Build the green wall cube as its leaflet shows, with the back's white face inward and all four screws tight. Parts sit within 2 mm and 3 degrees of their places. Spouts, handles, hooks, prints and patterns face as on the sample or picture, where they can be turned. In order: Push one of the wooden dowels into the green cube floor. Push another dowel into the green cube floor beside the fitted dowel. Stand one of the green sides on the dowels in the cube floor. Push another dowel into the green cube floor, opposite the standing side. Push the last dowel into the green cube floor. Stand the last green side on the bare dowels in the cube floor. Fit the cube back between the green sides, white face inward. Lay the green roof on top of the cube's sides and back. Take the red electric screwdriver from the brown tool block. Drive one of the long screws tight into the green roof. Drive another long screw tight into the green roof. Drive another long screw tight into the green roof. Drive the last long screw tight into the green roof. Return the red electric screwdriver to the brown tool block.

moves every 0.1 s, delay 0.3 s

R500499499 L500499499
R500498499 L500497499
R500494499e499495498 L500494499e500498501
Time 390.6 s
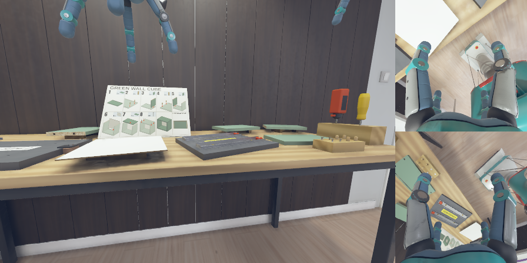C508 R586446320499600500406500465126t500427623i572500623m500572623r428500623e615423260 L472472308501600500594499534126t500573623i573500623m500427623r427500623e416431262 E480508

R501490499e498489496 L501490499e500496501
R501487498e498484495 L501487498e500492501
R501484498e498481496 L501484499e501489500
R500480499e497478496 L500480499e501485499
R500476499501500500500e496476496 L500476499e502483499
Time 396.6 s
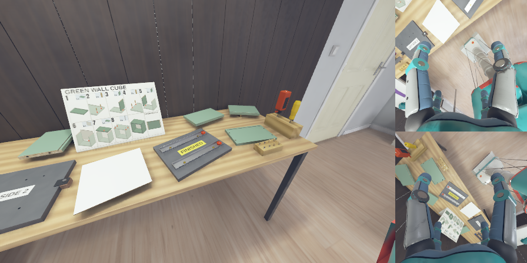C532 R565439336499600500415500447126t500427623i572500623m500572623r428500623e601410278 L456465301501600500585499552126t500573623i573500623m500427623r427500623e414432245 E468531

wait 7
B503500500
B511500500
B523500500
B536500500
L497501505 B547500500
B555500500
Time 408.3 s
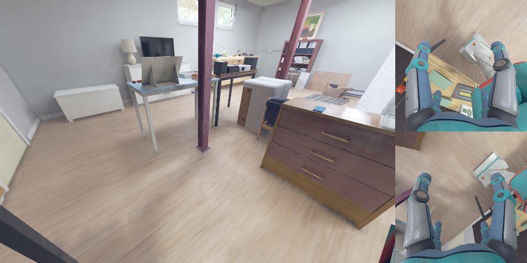C532 R566439336499600500415500447126t500427623i572500623m500572623r428500623e601409277 L457464302501600500585499552126t500573623i573500623m500427623r427500623e413434248 E469531

E634489
E650488
E656488
E650489
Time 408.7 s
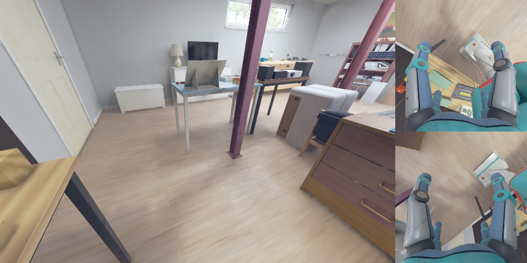C530 R599439307500600500402500479126t500427623i572500623m500572623r428500623e612410240 L484465312501600500598499520126t500573623i573500623m500427623r427500623e425435276 E488530

E635490
E611492
E579494
E545497
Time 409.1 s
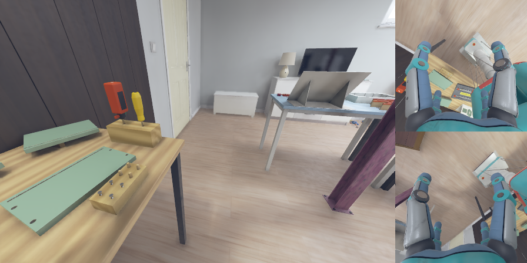C528 R626440240500600501407500536126t500427623i572500623m500572623r428500623e600411176 L532466306500600500593499464126t500573623i573500623m500427623r427500623e463436308 E521527

hold
hold
hold
hold
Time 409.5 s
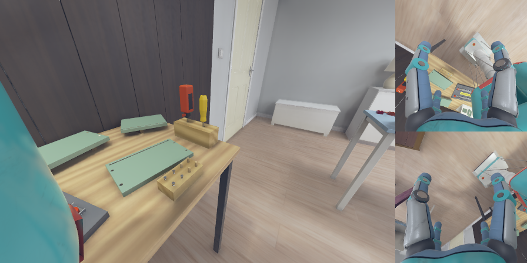C526 R620441188500600501429500570126t500427623i572500623m500572623r428500623e571412140 L561467286500600499571499429126t500573623i573500623m500427623r427500623e498437316 E545526

hold
hold
L486514507500495500500t500494500i494500500m500506500r506500500e486499516
L473530515500491500500t500488500i488500500m500512500r512500500e473504532
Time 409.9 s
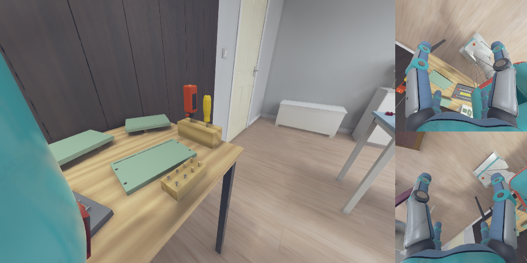C526 R619441186500600501430500571126t500427623i572500623m500572623r428500623e570412139 L561467285500600499570499428126t500573623i573500623m500427623r427500623e500437316 E546526

L466537520500488500500t500489500i488500500m500511500r512500500
L466537518500488500500t500491500i489500500m500511500r511500500
L468537516500488500500t500494500i489500500m500511500r511500500
R500499499 L468536517500489500500t500495500i489500500m500511500r511500500
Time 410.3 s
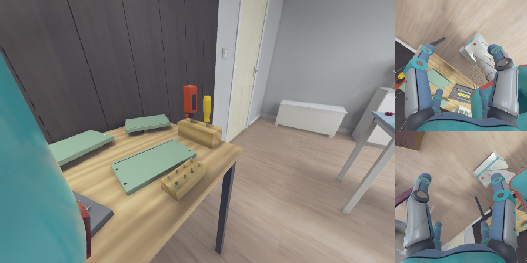C526 R619441186500600501430500571126t500427623i572500623m500572623r428500623e570412139 L554475289501600500576499435114t500564623i564500624m500436624r436500624e494437322 E546526

L467536518500489501500t500495500i489500500m500511500r511500500
L467537518500488501500t500494500i489500500m500511500r511500500
L467537517500488500500t500492500i489500500m500511500r511500500
L467536517500489500500t500491500i488500500m500511500r512500500e466522519
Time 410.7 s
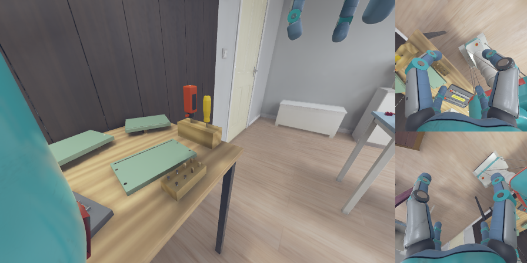C526 R619441186500600501430500571126t500427623i572500623m500572623r428500623e570412139 L540492297501600500586499449093t500556624i551500623m500449624r449500623e481444335 E546526

L467536518500489500500t500491500i488500500m500512500r512500500
L468536518500489500500t500492500i488500500m500512500r512500500
L468536517500489500500t500489500i487500500m500513500r513500500
L467536517500489501500t500488500i487500500m500513500r513500500
